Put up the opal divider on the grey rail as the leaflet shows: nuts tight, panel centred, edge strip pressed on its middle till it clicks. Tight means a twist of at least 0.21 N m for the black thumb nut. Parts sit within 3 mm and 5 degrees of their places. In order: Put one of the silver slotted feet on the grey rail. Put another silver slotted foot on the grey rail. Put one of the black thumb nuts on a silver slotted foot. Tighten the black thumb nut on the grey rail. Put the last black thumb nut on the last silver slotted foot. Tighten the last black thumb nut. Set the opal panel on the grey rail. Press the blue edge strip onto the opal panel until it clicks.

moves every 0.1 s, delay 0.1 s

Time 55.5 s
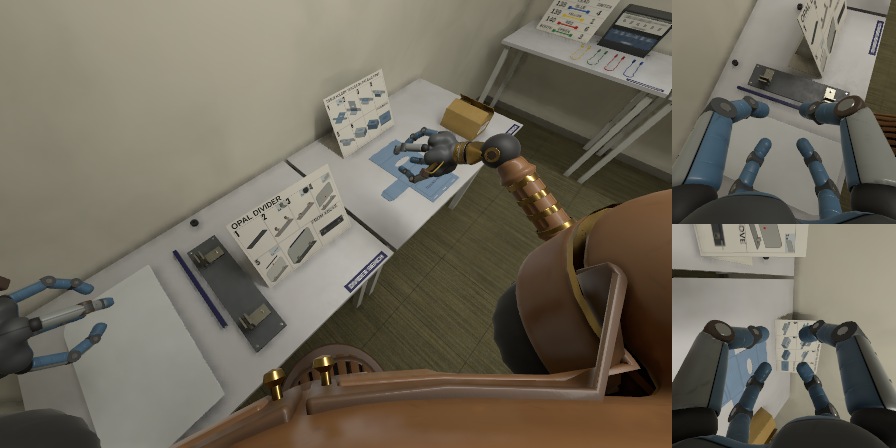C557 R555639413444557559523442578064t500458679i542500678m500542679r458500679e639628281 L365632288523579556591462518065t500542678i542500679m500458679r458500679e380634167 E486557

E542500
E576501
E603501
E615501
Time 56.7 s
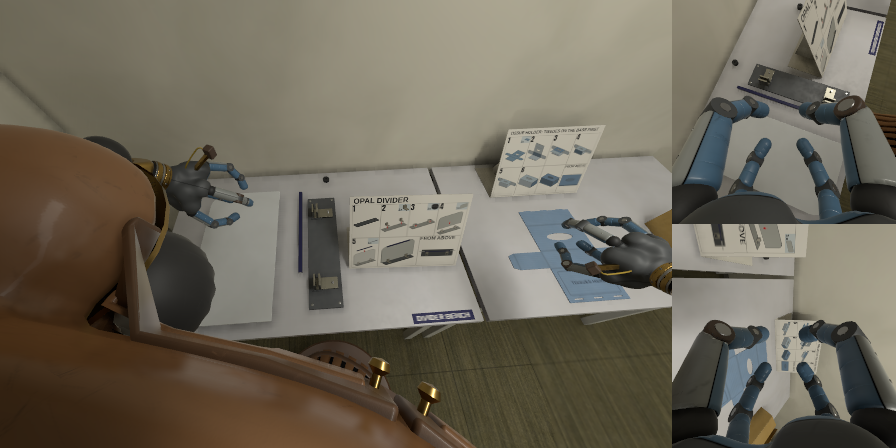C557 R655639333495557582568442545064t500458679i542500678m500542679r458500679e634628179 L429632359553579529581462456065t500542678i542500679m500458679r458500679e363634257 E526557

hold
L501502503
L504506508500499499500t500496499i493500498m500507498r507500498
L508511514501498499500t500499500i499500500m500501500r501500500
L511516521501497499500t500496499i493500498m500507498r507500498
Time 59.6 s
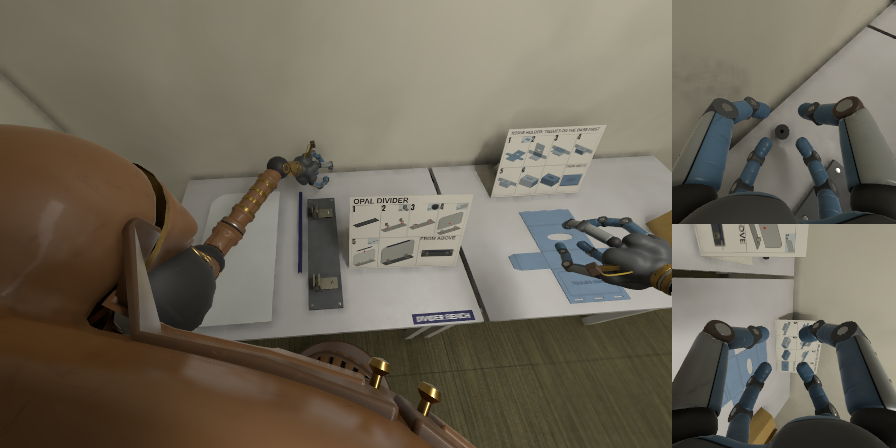C557 R654639333495557582568442545064t500458679i542500678m500542679r458500679e633628177 L482705459552563558582445485062t500541679i540500679m500460679r460500679e405652322 E526557

L501502505e500496507
hold
hold
hold
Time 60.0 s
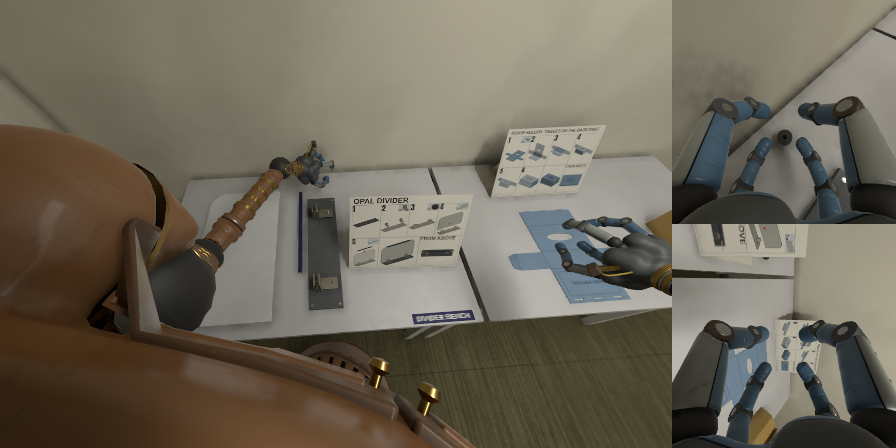C557 R654639333495557582568442545064t500458679i542500678m500542679r458500679e634628178 L483705460553561559582444485062t500541679i540500679m500460679r460500679e405651323 E526557

hold
hold
Le492492507
Le484485512
Le482482514
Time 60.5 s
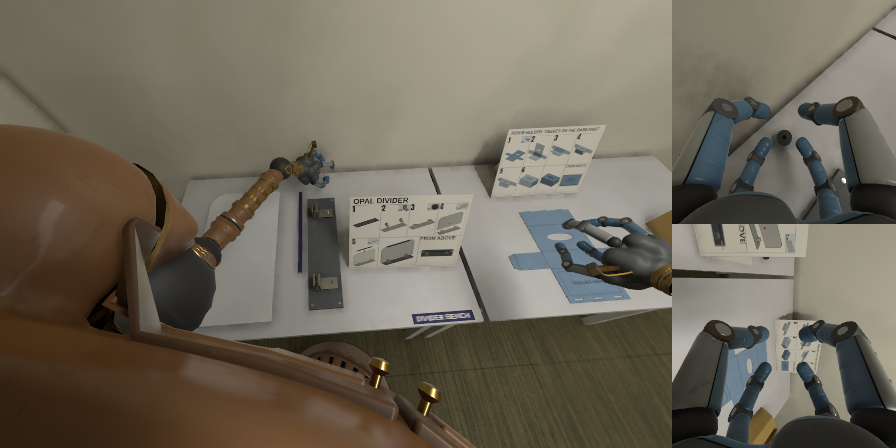C557 R654639333495557582568442545064t500458679i542500678m500542679r458500679e633628178 L483705460552561559582444485062t500541679i540500679m500460679r460500679e403650324 E526557

Le482481515
Le483480516
Le485479516
Le486479517
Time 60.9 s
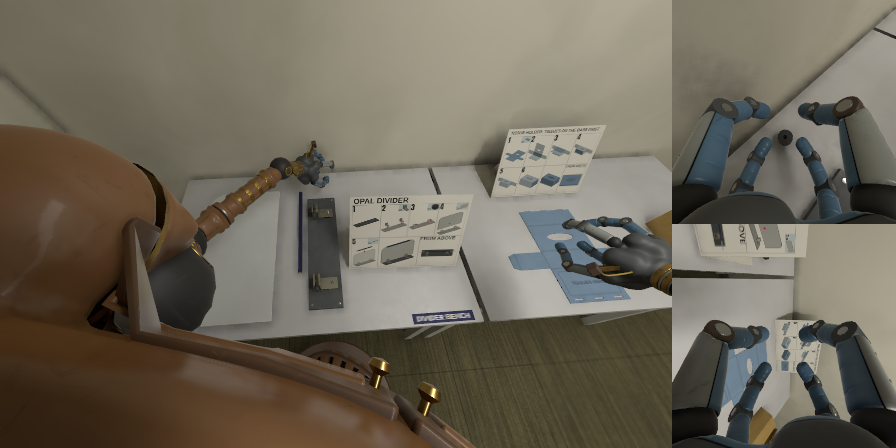C557 R654639333495557582568442545064t500458679i542500678m500542679r458500679e634628178 L483705460552561559582444485062t500541679i540500679m500460679r460500679e394640331 E526557

Le488478517
L499499499e489477517
Le490477517
Le494485513
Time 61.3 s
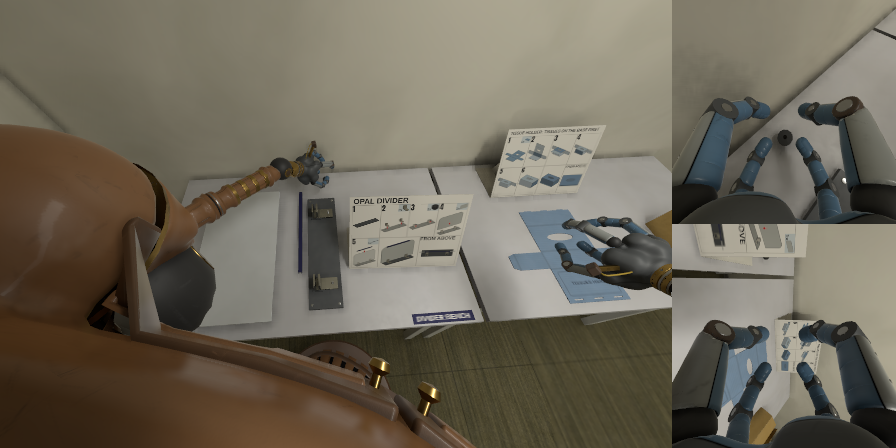C557 R654639333495557582568442545064t500458679i542500678m500542679r458500679e634628178 L483706461552561559582444485062t500541679i540500679m500460679r460500679e389633336 E526557

L500499499499500500500
hold
hold
hold
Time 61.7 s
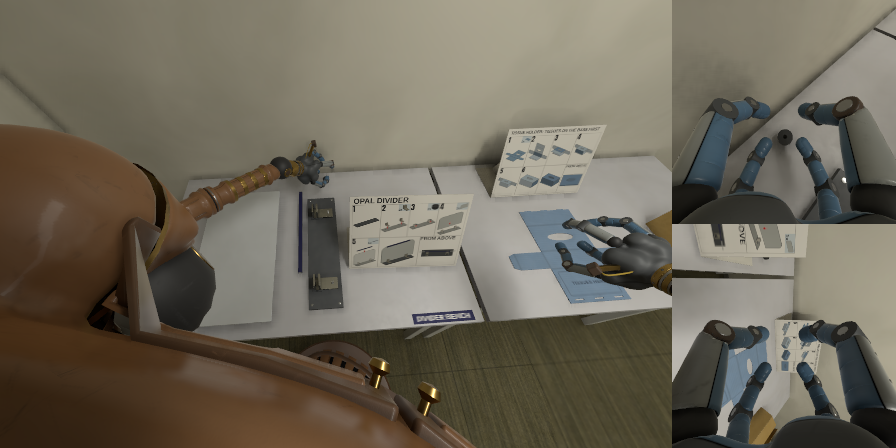C557 R654639333495557582568442545064t500458679i542500678m500542679r458500679e634628178 L483705461552562559582444486062t500541679i540500679m500460679r460500679e387629338 E526557

L498498494
L497496489e498509488
L495492483e497516478
L493489476
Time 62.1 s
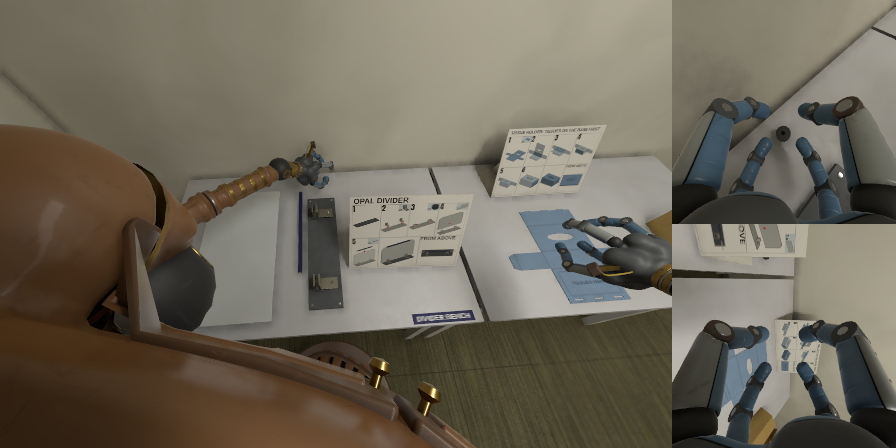C557 R654639332495557582568442545064t500458679i542500678m500542679r458500679e634628177 L482704457552562559582444486062t500541679i540500679m500460679r460500679e387631335 E526557

L490487468
L489485462
L487483458e480506463
L487483455e479502462
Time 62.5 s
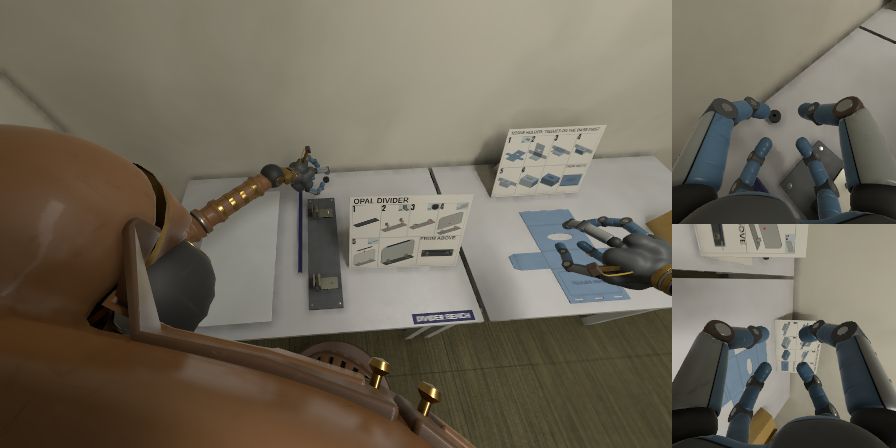C557 R654639333494557582568442545064t500458679i542500678m500542679r458500679e634628178 L478698443552561559582444486062t500541679i540500679m500460679r460500679e381638320 E526557

L488483456e481500464
L489484460500501500500e483498467
L490487466e485496473
L492490473e488495480
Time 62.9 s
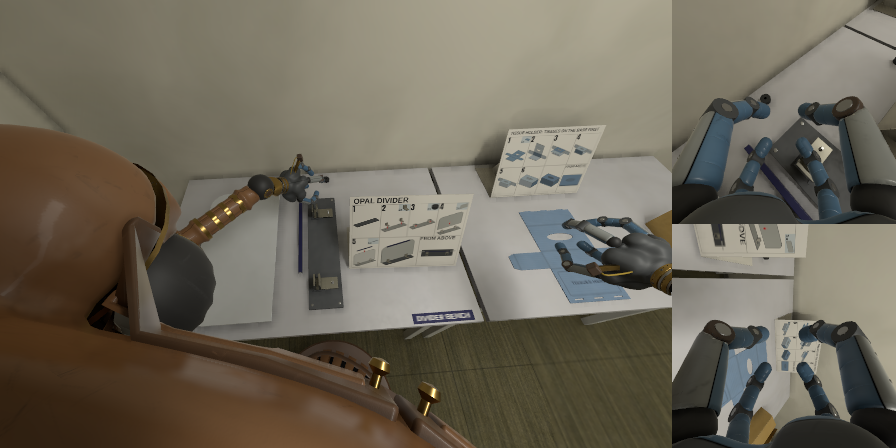C557 R655639333495557582568442545064t500458679i542500678m500542679r458500679e634628178 L472691426552561560582445485062t500541679i540500679m500460679r460500679e373639303 E526557

L495493481e491496487
L497495487e494497493
Le496497498
L499499498
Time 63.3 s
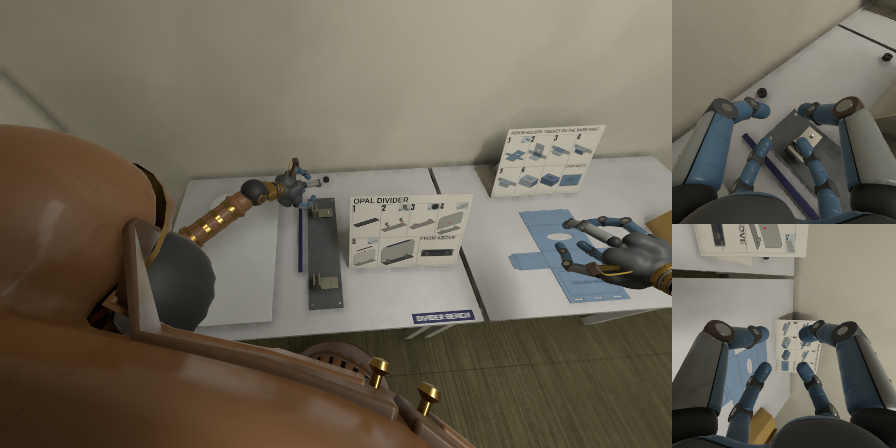C557 R655639333495557582568442545064t500458679i542500678m500542679r458500679e634628178 L470688418552561559582444485062t500541679i540500679m500460679r460500679e369638295 E526557

L499500499
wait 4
L500499499
hold
hold
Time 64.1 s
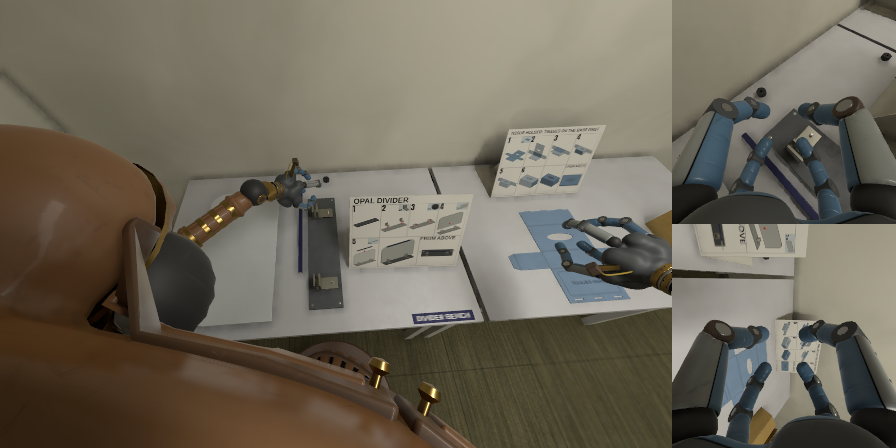C557 R655639333495557582568442545064t500458679i542500678m500542679r458500679e634628178 L471688418552561559582444485062t500541679i540500679m500460679r460500679e368638295 E526557

hold
Le505505498
Le512514492
Le517519488
Le520521487
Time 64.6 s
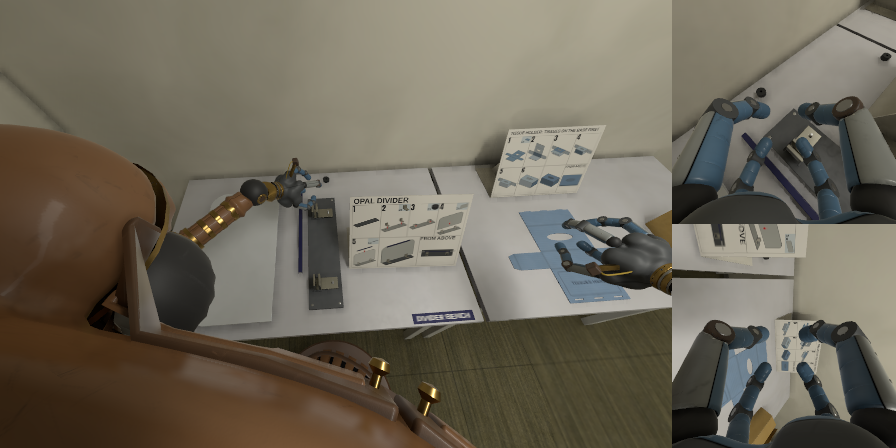C557 R655639333495557582568442545064t500458679i542500678m500542679r458500679e634628178 L471688418552561559582444485062t500541679i540500679m500460679r460500679e371640293 E526557

Le522521488
Le523520488
Le524520489
Le525519489
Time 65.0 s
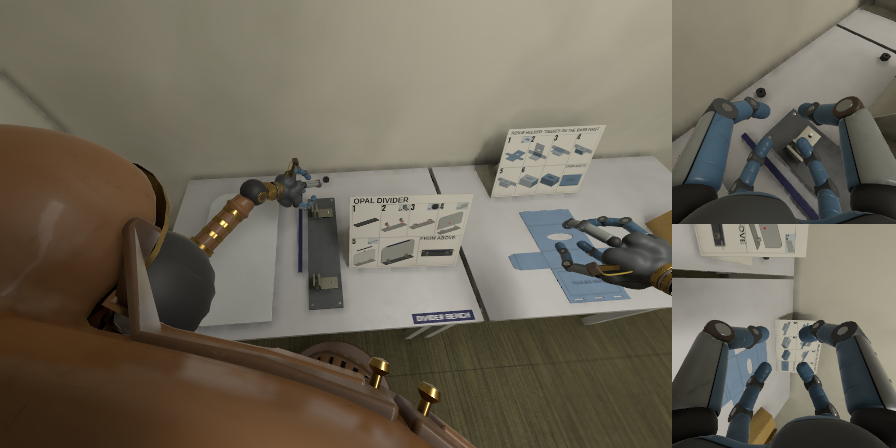C557 R655639333495557582568442545064t500458679i542500678m500542679r458500679e634628178 L470688418552561559582444485062t500541679i540500679m500460679r460500679e379649287 E526557

Le527519490
Le528518491
Le529517491
Le529516492
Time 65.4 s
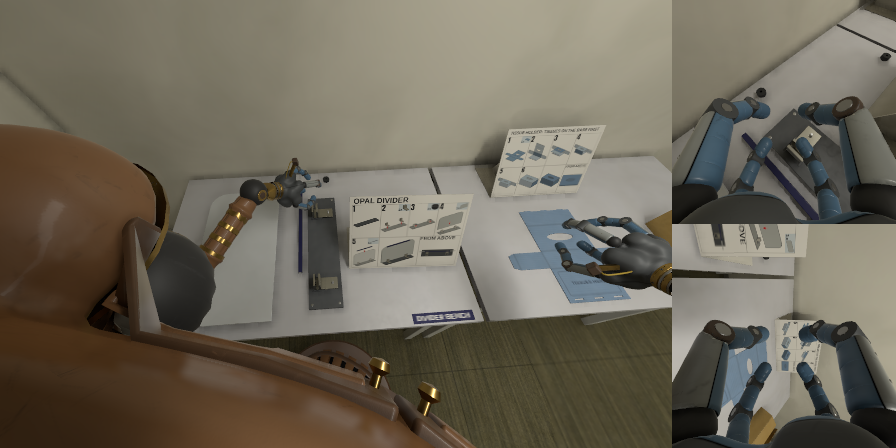C557 R655639333495557582568442545064t500458679i542500678m500542679r458500679e634628178 L470688418553561559582444485062t500541679i540500679m500460679r460500679e393659281 E526557

Le530515493
Le531514494
Le531513495
L499500499e532513496
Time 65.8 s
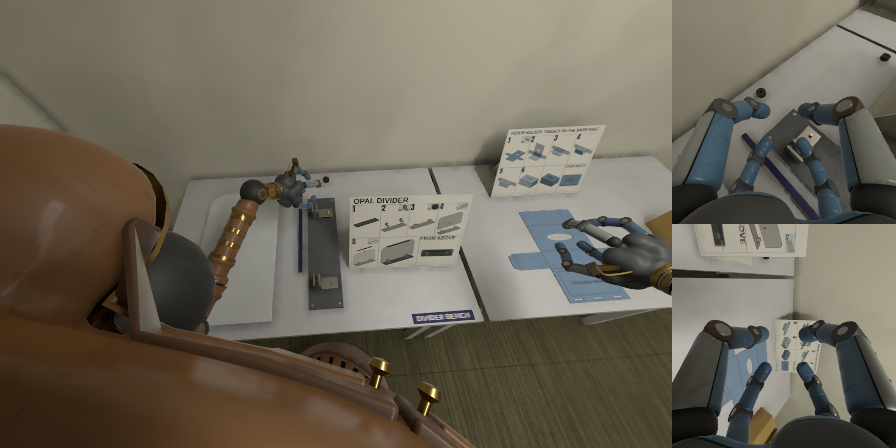C557 R655639333495557582568442545064t500458679i542500678m500542679r458500679e634628178 L470688418553561559582444485062t500541679i540500679m500460679r460500679e403664278 E526557

Le532511497
Le531509498
Le530508499
Le529508500
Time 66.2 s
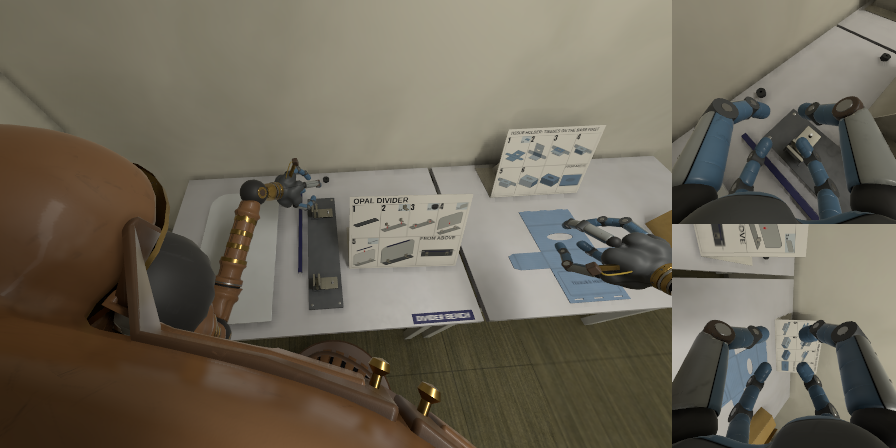C557 R655639333495557582568442545064t500458679i542500678m500542679r458500679e634628178 L470688418553561559582444485062t500541679i540500679m500460679r460500679e419669276 E526557

Le527506501
Le525505501
Le523504502
Le520503502
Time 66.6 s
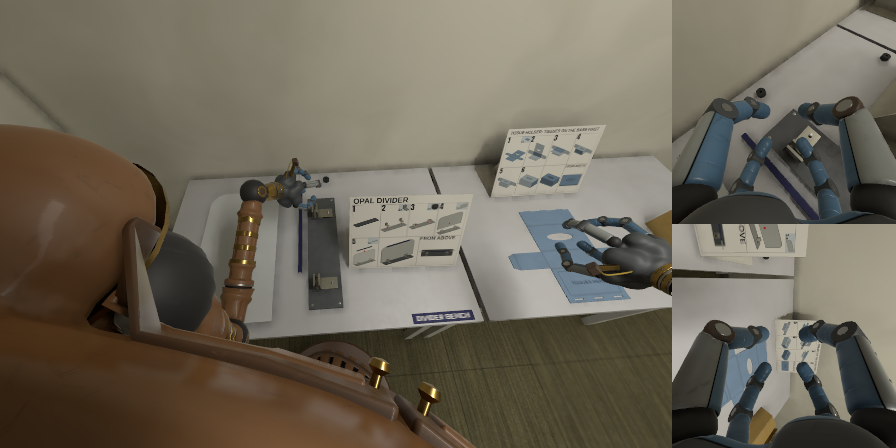C557 R655639333495557582568442545064t500458679i542500678m500542679r458500679e634628178 L470688418552561559582444485062t500541679i540500679m500460679r460500679e426671276 E526557

Le517502502
Le516502502
Le514502502
hold
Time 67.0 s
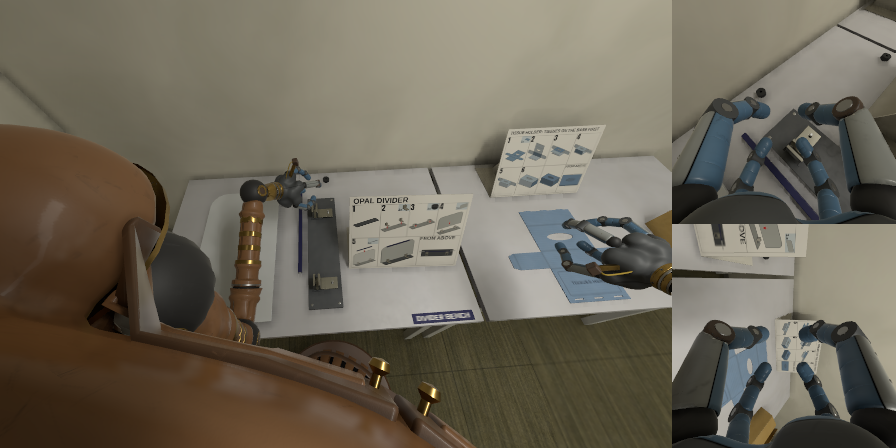C557 R654639333495557582568442545064t500458679i542500678m500542679r458500679e634628178 L470688418552561559582444485062t500541679i540500679m500460679r460500679e433672276 E526557

Le510501502
hold
Le510501502
hold
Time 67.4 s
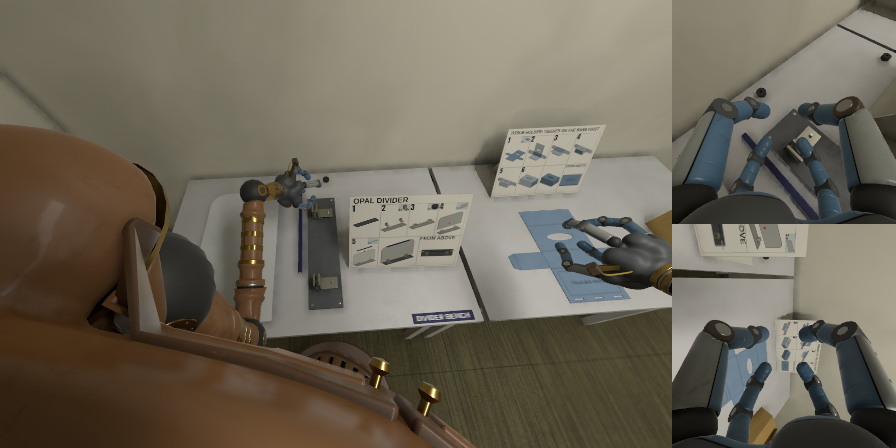C557 R654639333495557582568442545064t500458679i542500678m500542679r458500679e634628178 L470688418552561559582444485062t500541679i540500679m500460679r460500679e436672276 E526557

Le508500502
L500500499
Le506500502
hold
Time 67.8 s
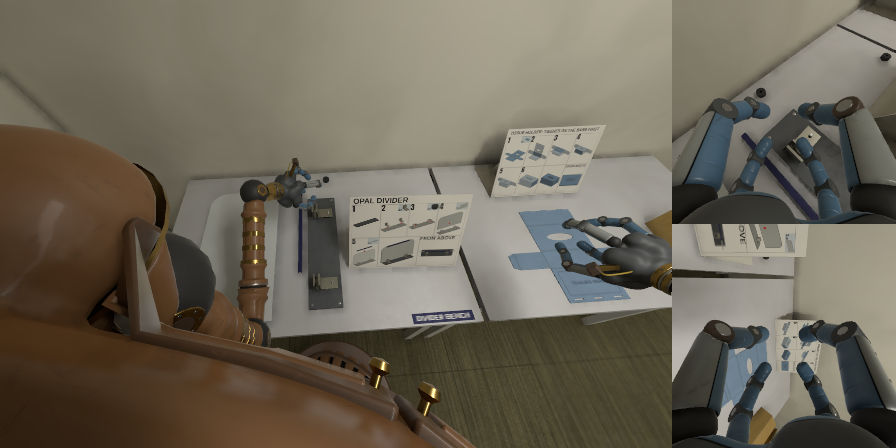C557 R654639333495557582568442545064t500458679i542500678m500542679r458500679e634628178 L470688418552561559582444485062t500541679i540500679m500460679r460500679e439672276 E526557

hold
Le506500502
hold
hold
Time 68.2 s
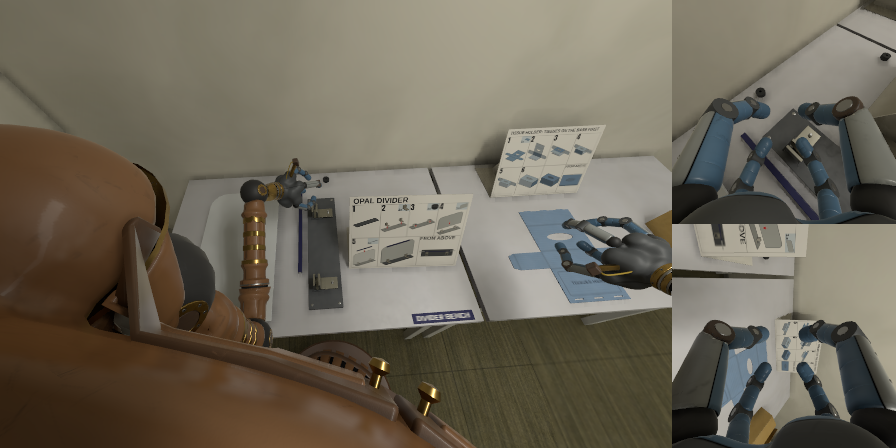C557 R654639333495557582568442545064t500458679i542500678m500542679r458500679e634628178 L470688418552561559582444485062t500541679i540500679m500460679r460500679e441672276 E526557

Le505501502
hold
hold
Le505500502
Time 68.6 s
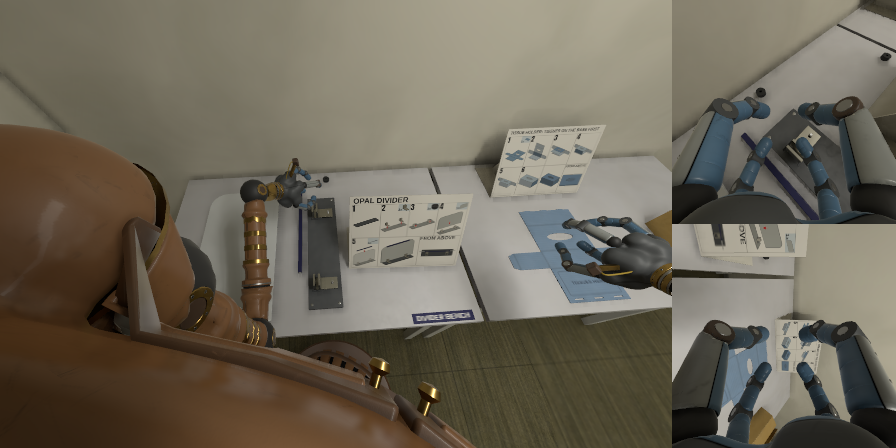C557 R654639333495557582568442545064t500458679i542500678m500542679r458500679e634628178 L470688418552561559582445485062t500541679i540500679m500460679r460500679e442672276 E526557

hold
hold
hold
hold
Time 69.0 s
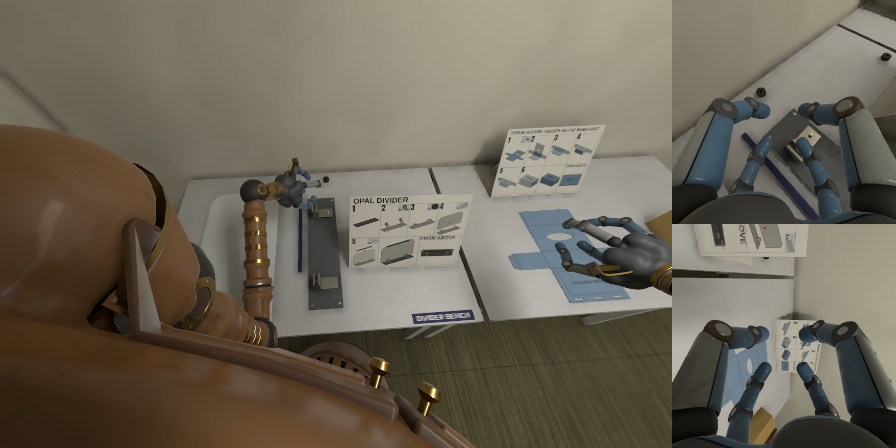C557 R654639333495557582568442545064t500458679i542500678m500542679r458500679e634628178 L470688418552561559582445485062t500541679i540500679m500460679r460500679e443672276 E526557

L499500500
L500499501
L502498502500500499500
L505498504
L507497506501500498500
